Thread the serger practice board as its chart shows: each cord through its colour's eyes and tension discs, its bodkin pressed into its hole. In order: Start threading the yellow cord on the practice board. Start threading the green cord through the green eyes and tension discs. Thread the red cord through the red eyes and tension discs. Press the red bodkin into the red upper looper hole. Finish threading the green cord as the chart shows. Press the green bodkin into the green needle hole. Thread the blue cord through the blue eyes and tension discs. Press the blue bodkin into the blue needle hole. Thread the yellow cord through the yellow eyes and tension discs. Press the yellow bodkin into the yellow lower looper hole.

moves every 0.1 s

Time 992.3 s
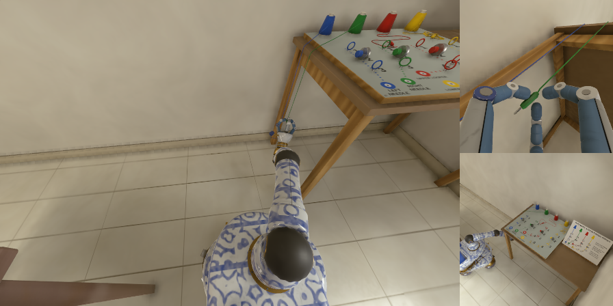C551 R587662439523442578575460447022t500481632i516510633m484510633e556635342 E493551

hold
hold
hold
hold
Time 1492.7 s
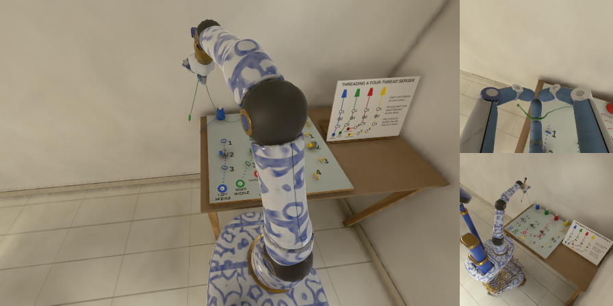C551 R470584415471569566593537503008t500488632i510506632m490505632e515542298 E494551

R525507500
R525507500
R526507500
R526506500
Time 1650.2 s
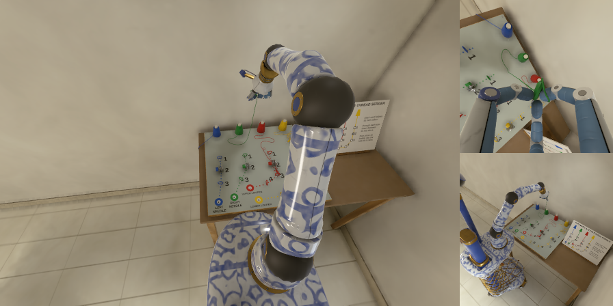C551 R532613421492587549578475557011t500486633i512508632m490507631e539546309 E494551

R500499499 B483497499
B473495499
B463494499
B454493498
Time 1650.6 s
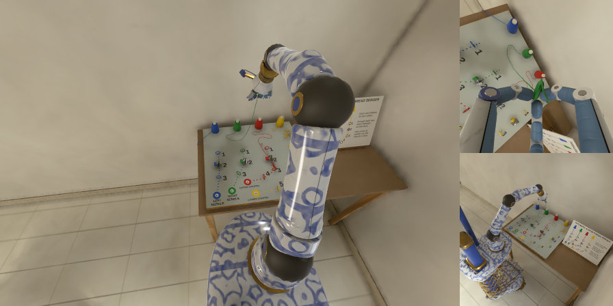C551 R532613420492587549578475557011t500486633i512508632m490507631e539546309 E494551

B447492497
B442490497
B438489497
B435489498
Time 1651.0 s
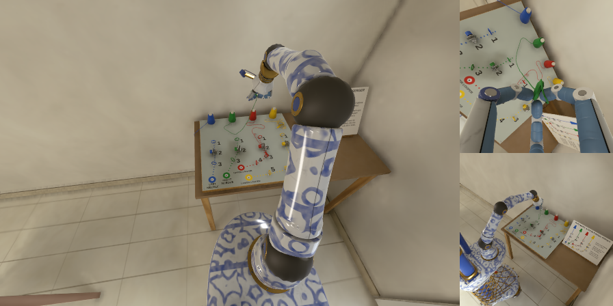C551 R532613420492587549578475557011t500486633i512508632m490507631e539546309 E494551

B434489498
B435490497
B439490497
B444491498
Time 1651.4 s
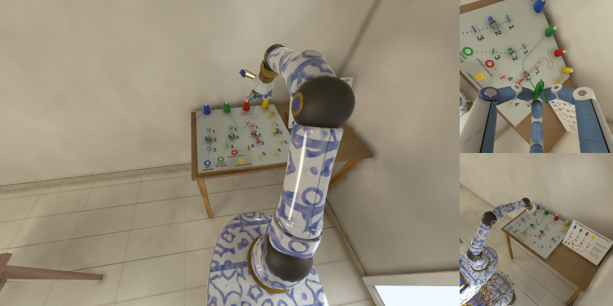C551 R532613421492587549578475557011t500486633i512508632m490507631e539546310 E494551

B450492498
B458493498
B467494498
B477496499
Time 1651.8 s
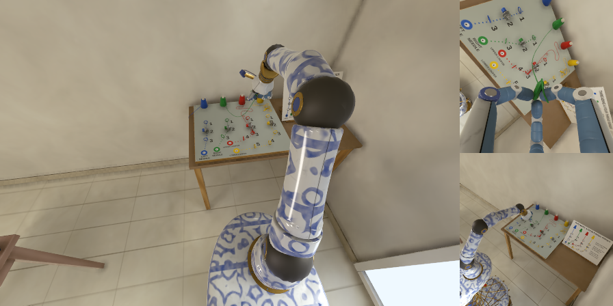C551 R532613421492587549578475557011t500486633i512508632m490507631e539546310 E494551

B487498500
hold
hold
hold
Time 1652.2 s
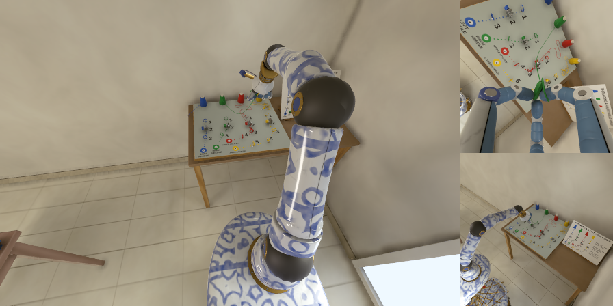C551 R532613420492587549578475557011t500486633i512508632m490507631e539546309 E494551

hold
hold
R501503495
R501507489
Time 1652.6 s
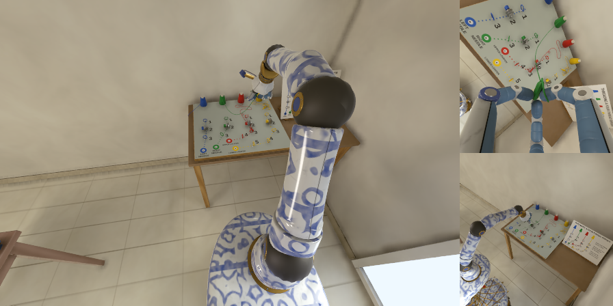C551 R532614420492587549578475557011t500486633i512508632m490507631e540546308 E494551

R501511485
R501515483501500500500
R501520480
R500524477501499501500
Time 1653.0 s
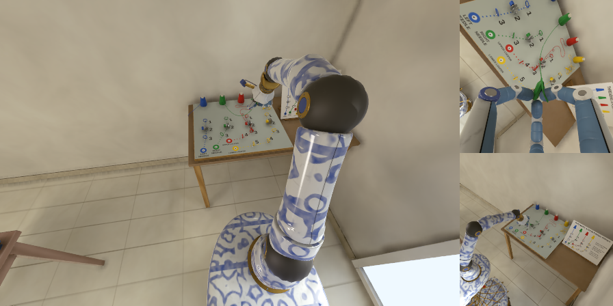C551 R532620412492586550578474557011t500486633i512508632m490507631e540543303 E494551

R498527476502499501500
R499528477
R498529477501500500500
R497529478502499500500
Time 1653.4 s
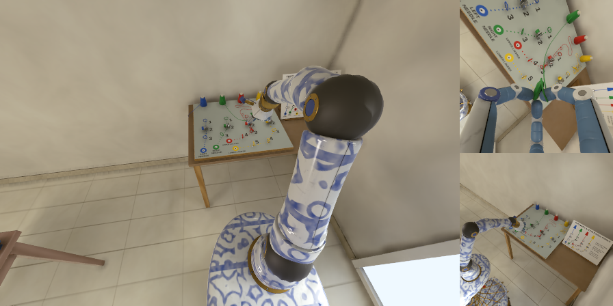C551 R531633402491584553578473557011t500486633i512508632m490507631e540540298 E494551

R497529479502499500500
R498528480502500501500
R498525482
R498521485501499500500
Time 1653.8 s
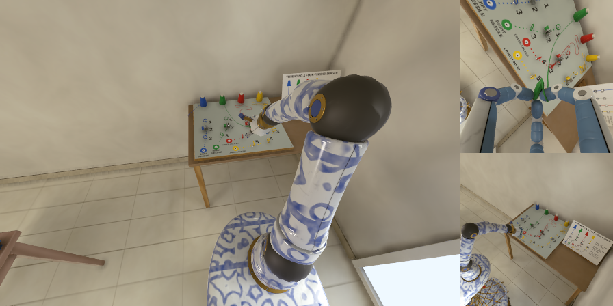C551 R530645393490583555578472556011t500486633i512508632m490507631e542540297 E494551

R498517489
R498512491
R499506495
hold
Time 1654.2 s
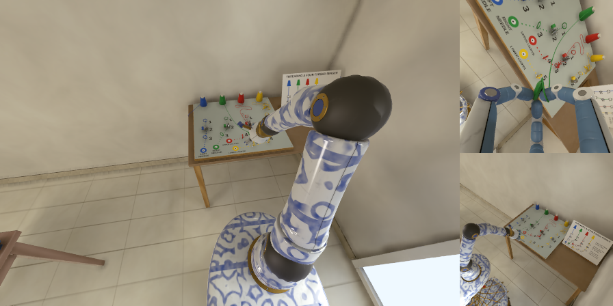C551 R529650390489582556577471557011t500486633i512508632m490507631e543540298 E494551

hold
R501500500501500500500
hold
R500499500
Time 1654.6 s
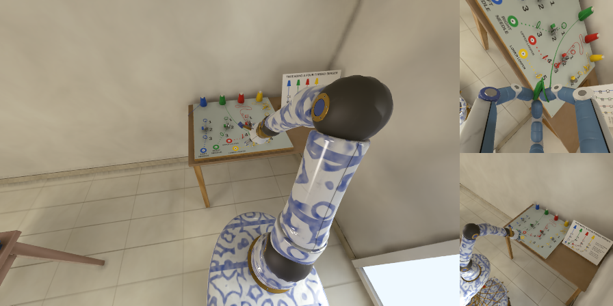C551 R530650389490582557577471556011t500486633i512508632m490507631e543541298 E494551

hold
hold
R500500500
hold
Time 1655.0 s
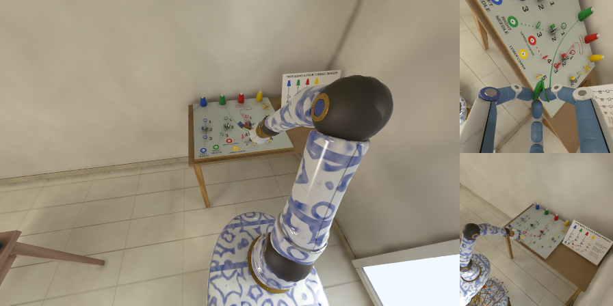C551 R529650390489582557577471556011t500486633i512508632m490507631e543540298 E494551

hold
hold
hold
hold
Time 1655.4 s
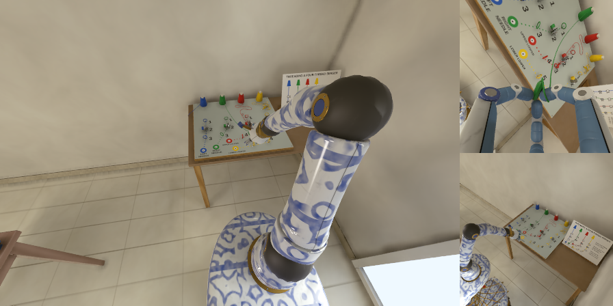C551 R529650390489582557577471556011t500486633i512508632m490507631e543540298 E494551

hold
hold
hold
hold
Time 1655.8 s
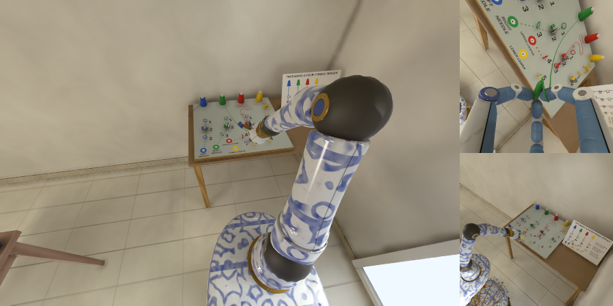C551 R529650390489582557577471556011t500486633i512508632m490507631e543540298 E494551

hold
hold
hold
R500500501 B499500500
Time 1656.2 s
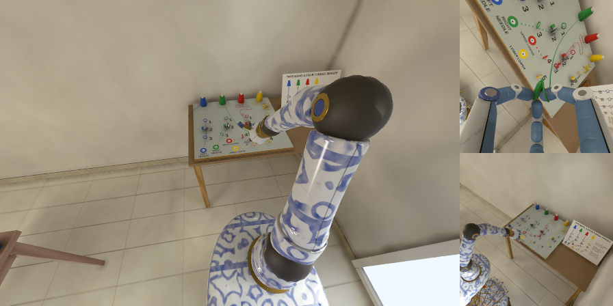C551 R529650390489582557577471556011t500486633i512508632m490507631e543540298 E494551

R499500502 B498500500
R499500502 B497499500
R499500503 B496499500
R500500505 B496499500
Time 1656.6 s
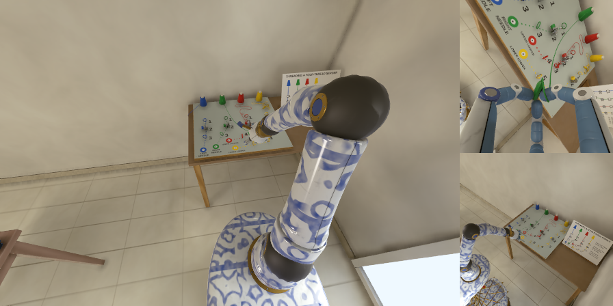C551 R529650391489582557577471556011t500486633i512508632m490507631e542541299 E494551

R498500505 B495499500
R498500506 B494499500
R498499506 B493499500
R497499508 B492499500
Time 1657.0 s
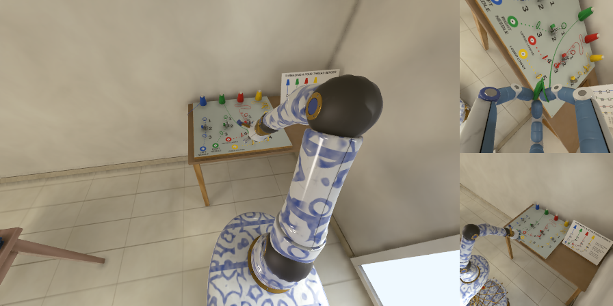C551 R528650393489582556577471556011t500486633i512508632m490507631e542542301 E494551

R497500509 B491498500
R498500509 B490498500
R497500510 B489498500
R496499511 B488498500
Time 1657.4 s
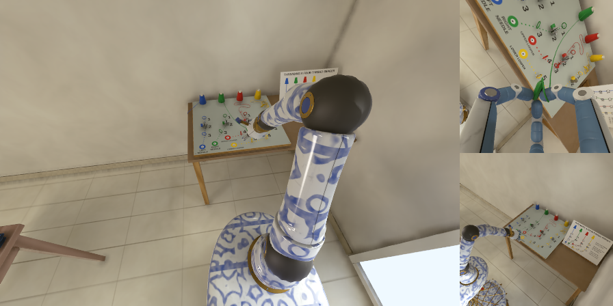C551 R527650398489582556577471557011t500486633i512508632m490507631e540543304 E494551

R496499511 B488498500
R496499512 B487498500
R496500513 B487498500
R496500513 B486497500
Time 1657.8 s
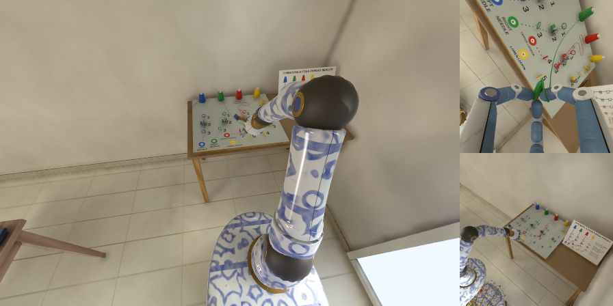C551 R525650403489582556577471557011t500486633i512508632m490507631e538545307 E494551

R496500514 B485497500
R496500514 B485497500
R495499514 B485498500
R495500516 B484498500
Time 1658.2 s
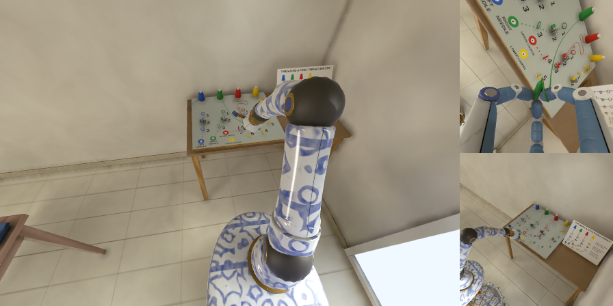C551 R523650409489582556577471557011t500486633i512508632m490507631e536548311 E494551

R495499516 B484497499
R495500515 B484497500
R496500516 B483497500
R495500516 B483497500
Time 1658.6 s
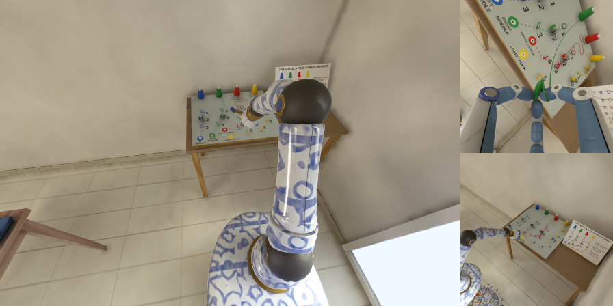C551 R521650416490582556577471557011t500486633i512508632m490507631e534551316 E494551

R495499515 B483497500
R495500516 B483497500
R495499516 B483497500
R495499516 B483497500
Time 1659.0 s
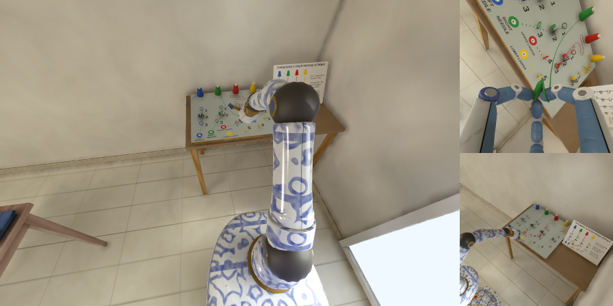C551 R519650424490582556577471556011t500486633i512508632m490507631e532555320 E494551

R495500516 B484497500
R495499516 B484497500
R495500515 B484497500
R495499515 B484497500
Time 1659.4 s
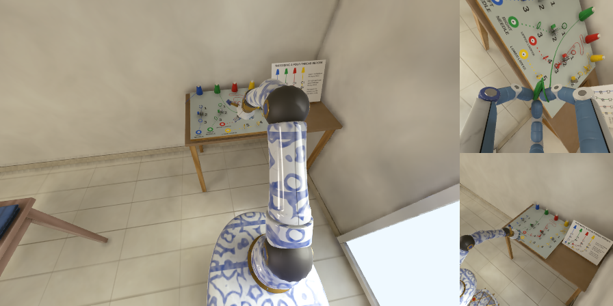C551 R517650431490582556577471556011t500486633i512508632m490507631e530559325 E494551

R495500515 B484497500
R496500514 B485497500
R496500513 B485497499
R496500514 B486498499
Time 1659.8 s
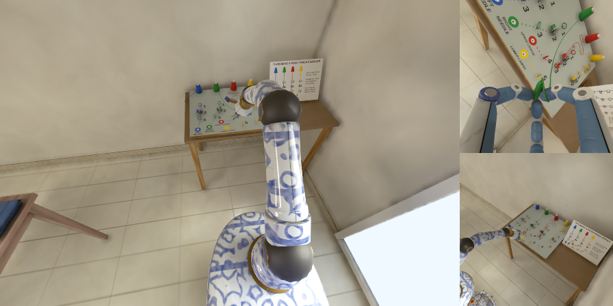C551 R515650437490582556577471556011t500486633i512508632m490507631e528564329 E494551

R496499513 B486498500
R496500512 B487498500
R497499511 B488497500
R497500511 B488498500
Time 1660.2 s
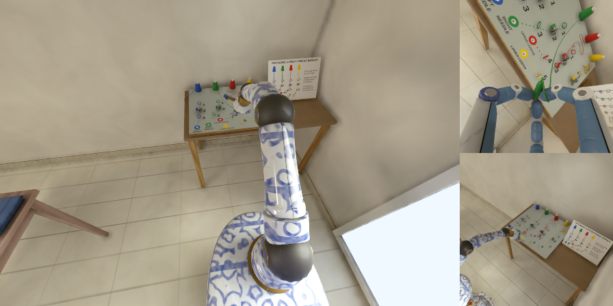C551 R514650443490582556577471556011t500486633i512508632m490507631e527569332 E494551

R497500511500500501500 B489498500
R496499509 B490498500
R498500509 B491498500
R498500508 B491499500
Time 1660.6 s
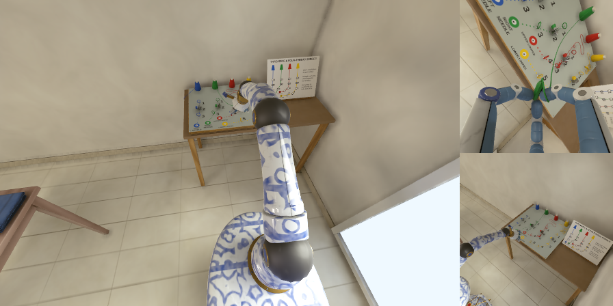C551 R512650447489582556577472556011t500486633i512508632m490507631e526573335 E494551

R497500507 B492499500
R497500506 B493499500
R499499506 B495499500
R499500504 B495499500
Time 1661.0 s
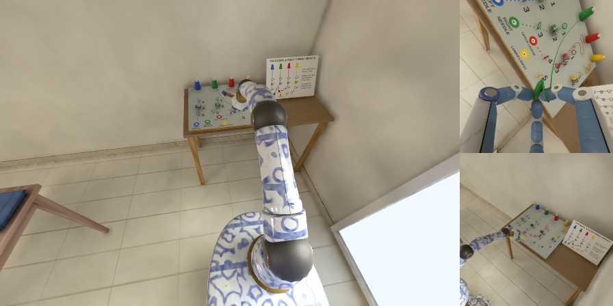C551 R511650450489582556577472557011t500486633i512508632m490507631e526577337 E494551

R499500504 B496499500
R499499502 B497499500
R499500502
hold
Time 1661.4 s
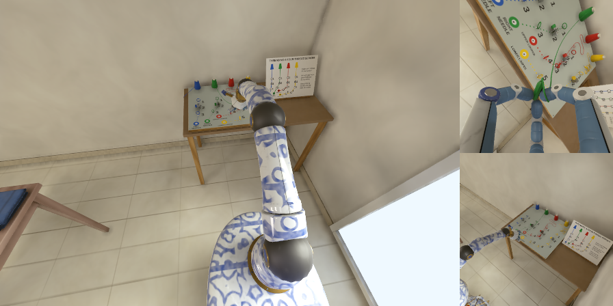C551 R511650451489582556577471556011t500486633i512508632m490507631e525578338 E494551

hold
R500500500
hold
hold
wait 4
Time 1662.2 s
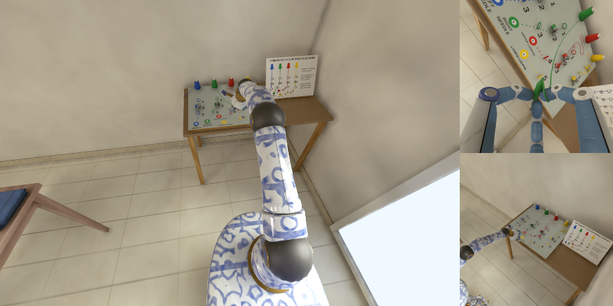C551 R511650451489582556577471556011t500486633i512508632m490507631e525578338 E494551

R501505498501500500500
R501511496
R501516495502500501500
R502519494503500501500
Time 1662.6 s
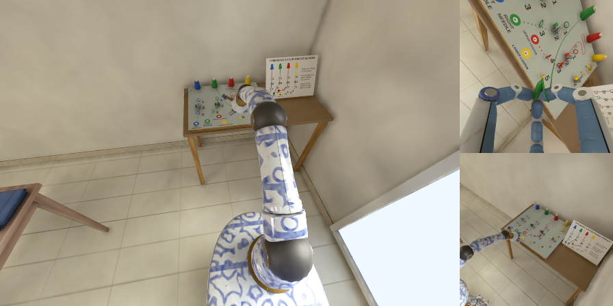C551 R511656449488580558578471556011t500486633i512508632m490507631e526577337 E494551

R503521493503500500500
R503522493503500500500
R502523493503500501500
R502522493503500501500
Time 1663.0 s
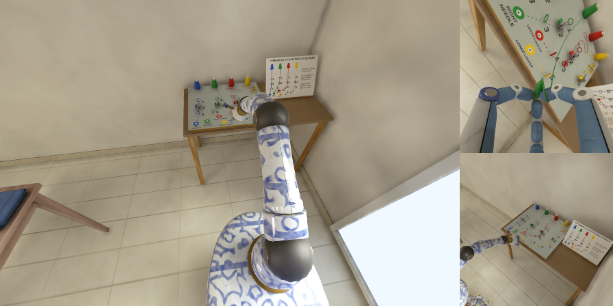C551 R512666446488578562578469554011t500486633i512508632m490507631e528577337 E494551

R502522493503500501500
R502521493503500500500
R502518495503500500500
R501513496
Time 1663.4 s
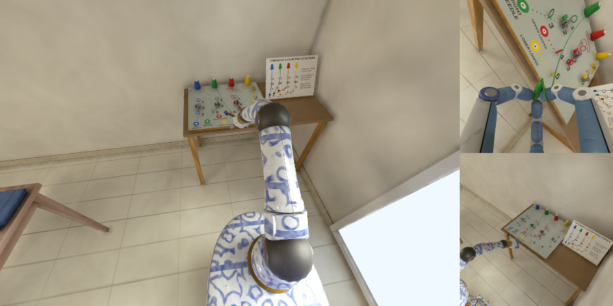C551 R513674444488575565578467553011t500486633i512508632m490507631e530579338 E494551

R501507497
hold
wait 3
R500500500
R500504500501500500500e502505500
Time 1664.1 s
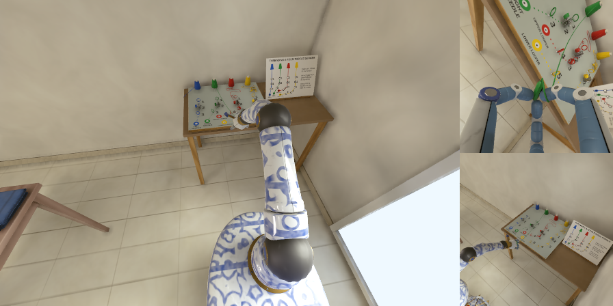C551 R513675444488575565578467553011t500486633i512508632m490507631e530579339 E494551

R500511500e502512500
R500517500e501518500
R500522500e501522501
R501527500e500525502
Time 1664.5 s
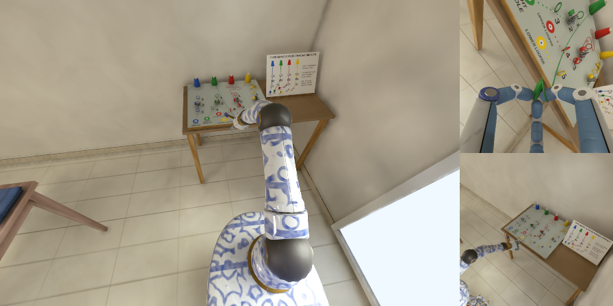C551 R513676444488574566578466553011t500486633i512508632m490507631e531580339 E494551

R501525500e500524501
R500522500e500522500
R500522500e500522500
R500521500e500521500
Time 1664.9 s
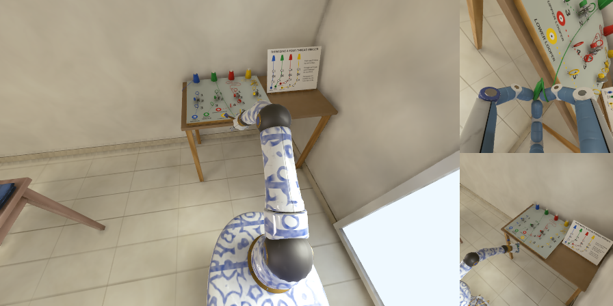C551 R513677444488574566578466553011t500486633i512508632m490507631e531581339 E494551

R500520500e500520500
R500519499e500520500
R500521500e500521500
R500520500e500520500
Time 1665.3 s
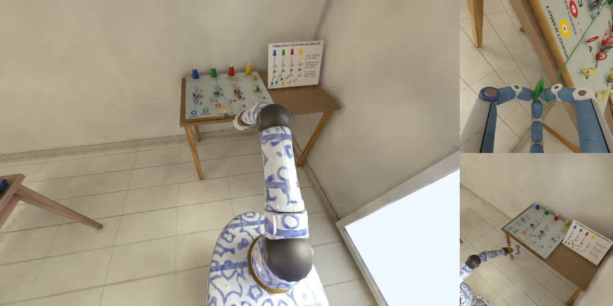C551 R513677444488574566578466553011t500486633i512508632m490507631e531581339 E494551

R500518500e500519500
R500514500e500517498
R500509500e500512498
Re500504499
